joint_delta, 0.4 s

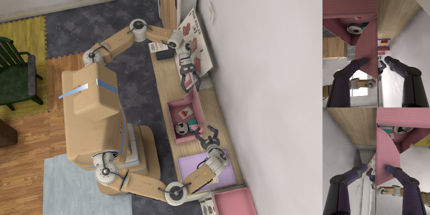R joints 88 33 -88 64 -50 44 -46, 539 -116 182, 1 85 -53, -100 0 -1, 37, tips 0 -27 146, 0 26 146. L joints 88 36 -90 70 -43 41 -39, 535 114 183, 4 -85 -53, 100 3 2, 34, tips 0 26 146, 0 -25 146. Torso joints 483. Base. Camera 298 -492 1506, 3 38 -92, 98 -20 -5

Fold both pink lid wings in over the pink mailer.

R494459510495511478523489t500508500i500499500 L496461507491506481517487t500491498i500510498
